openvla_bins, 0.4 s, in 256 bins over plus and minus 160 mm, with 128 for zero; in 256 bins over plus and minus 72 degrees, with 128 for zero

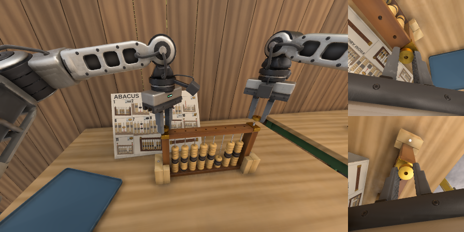R 284 2 397, 0 89 46, 69 33 -64, 25. L -29 35 365, 0 89 46, -64 35 -69, 23. Base. Head 17 27. Camera 419, 0 -89 -45

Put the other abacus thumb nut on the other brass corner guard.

126 134 128 128 128 128 1 128 128 128 128 128 128 0 128 128 128 128 128
